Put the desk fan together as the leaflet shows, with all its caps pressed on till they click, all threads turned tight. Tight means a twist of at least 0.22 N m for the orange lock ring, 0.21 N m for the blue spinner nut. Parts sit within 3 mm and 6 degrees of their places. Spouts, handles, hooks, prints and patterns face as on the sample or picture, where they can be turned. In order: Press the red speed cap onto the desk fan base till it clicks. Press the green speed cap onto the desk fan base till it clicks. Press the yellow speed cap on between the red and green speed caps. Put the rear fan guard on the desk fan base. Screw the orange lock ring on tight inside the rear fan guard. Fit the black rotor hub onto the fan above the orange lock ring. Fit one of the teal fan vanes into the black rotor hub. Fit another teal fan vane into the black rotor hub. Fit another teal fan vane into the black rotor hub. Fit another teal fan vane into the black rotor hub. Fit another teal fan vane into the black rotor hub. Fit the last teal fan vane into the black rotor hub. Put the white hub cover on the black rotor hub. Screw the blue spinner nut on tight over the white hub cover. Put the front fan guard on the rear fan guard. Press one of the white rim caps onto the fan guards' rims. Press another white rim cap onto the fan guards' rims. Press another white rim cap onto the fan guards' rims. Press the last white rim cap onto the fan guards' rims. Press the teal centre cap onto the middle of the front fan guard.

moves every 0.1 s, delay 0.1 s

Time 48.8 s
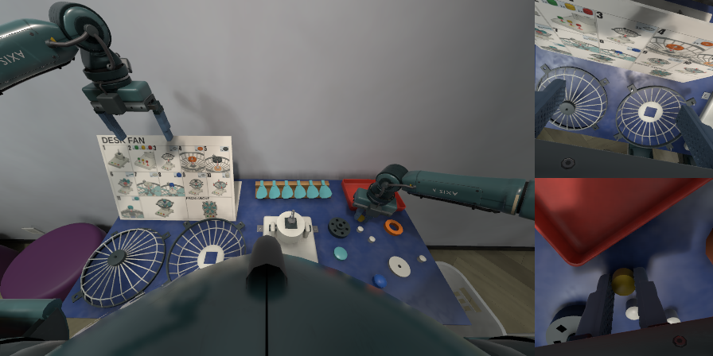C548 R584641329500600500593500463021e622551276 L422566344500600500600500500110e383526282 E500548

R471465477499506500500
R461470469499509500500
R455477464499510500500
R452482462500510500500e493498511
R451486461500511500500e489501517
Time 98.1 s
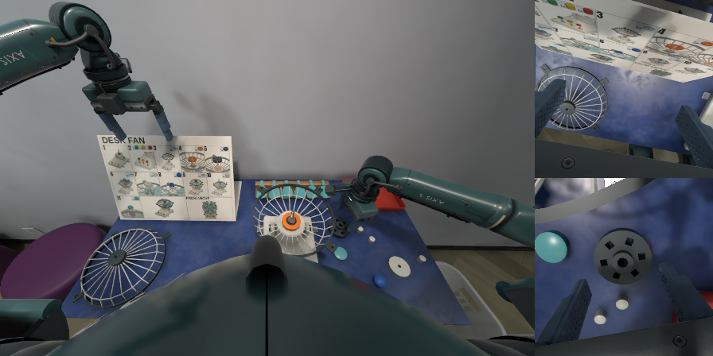C548 R564629322500600500485500599068e620565272 L422566344500600500600500500110e383526282 E500548

hold
R500501500501500500472
R499508500
R499516499
R499521499
R499522499
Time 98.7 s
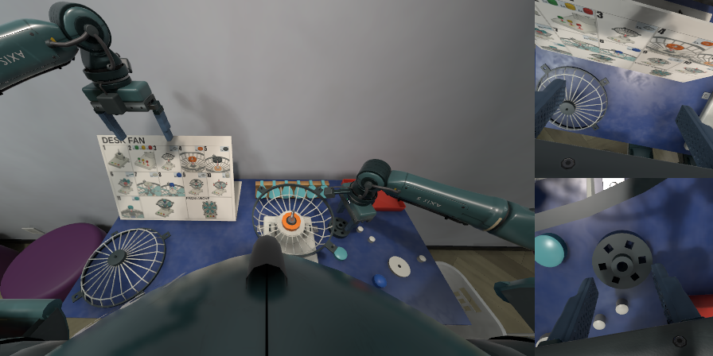C548 R563633321500600501485499599050e619566272 L422566344500600500600500500110e383526282 E500548

R499518500
R500513500
hold
hold
R499500500
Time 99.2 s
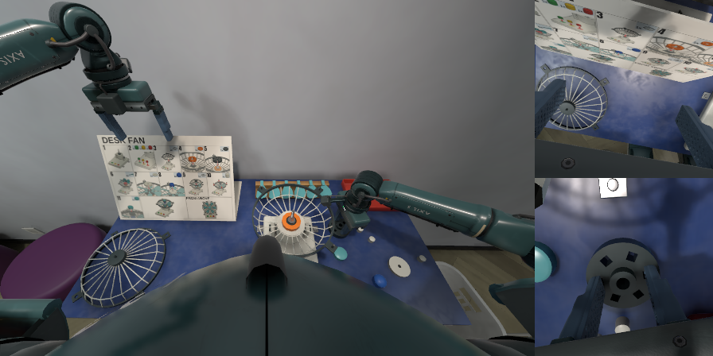C548 R563641321500600500485499599040e618569272 L422566344500600500600500500110e383526282 E500548

hold
hold
hold
R500500500500500500460
hold
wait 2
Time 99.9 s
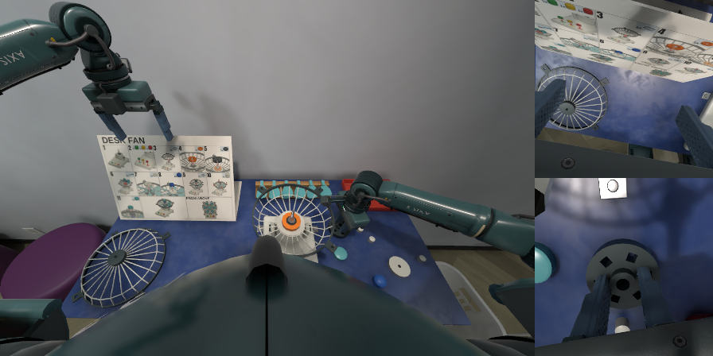C548 R563641321500600501485499599025e618569272 L422566344500600500600500500110e383526282 E500548

hold
hold
R500493500
R500482500
R501467500500497499500
R502453500500492499500
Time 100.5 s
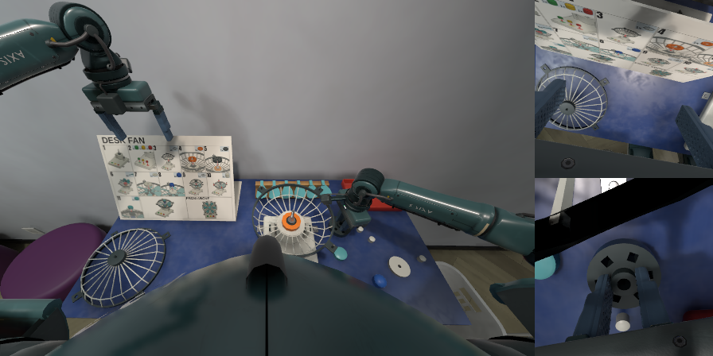C548 R563638321500600501485499599024e618568272 L422566344500600500600500500110e383526282 E500548

R502445498499486500500
R500442497499479500500
R493443497500473500500
R483446496500468500500
R471452494499464500500
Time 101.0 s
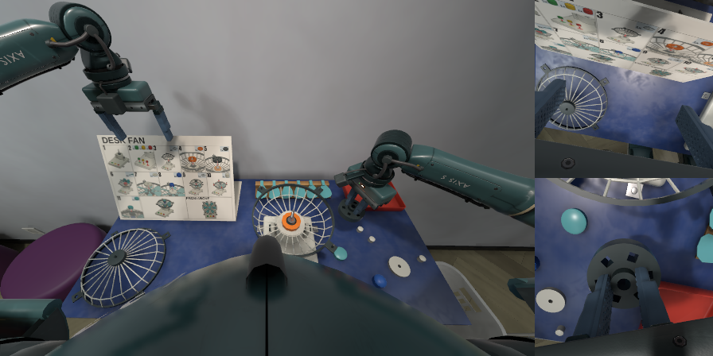C548 R562608320500600501454499589024e621558274 L422566344500600500600500500110e383526282 E500548

R461459493500462500500e479490532
R452469493500463500500e475480537
R447478493500464500500e469475539
R445487493499467500500e463483537
R446495493499470501500e461485532
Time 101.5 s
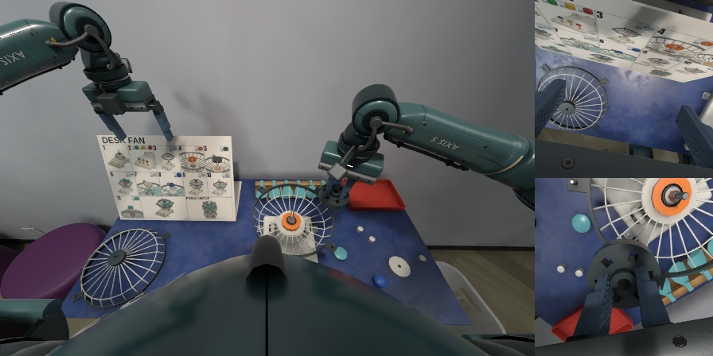C548 R540588316500600501407500537024e609548292 L422566344500600500600500500110e383526282 E500548

R454506494500475501500e466491524
R468517496500482501500e476505514
R482522498500490501500
R493521499
R499514500
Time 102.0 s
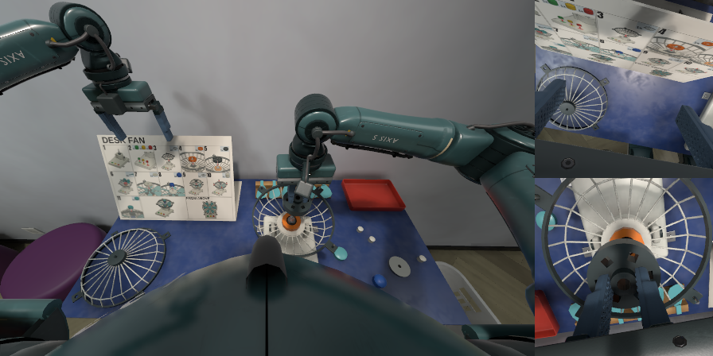C548 R518592314500600500400500497024e593547303 L422566344500600500600500500110e383526282 E500548

R501506500
hold
hold
hold
R499500500
R499501500
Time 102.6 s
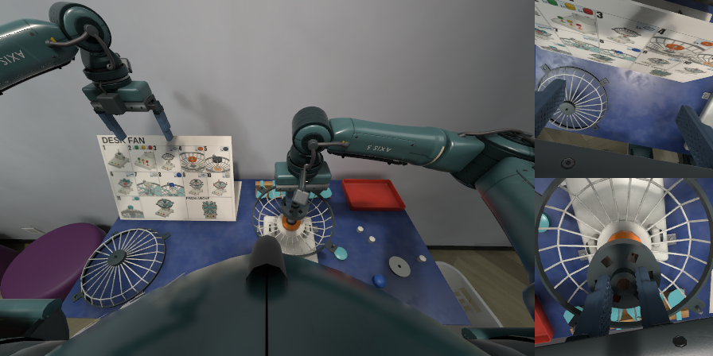C548 R518596313499600500400499497024e593549303 L422566344500600500600500500110e383526282 E500548

R499503500
R500505500
R500505500
R500505500
R500505500
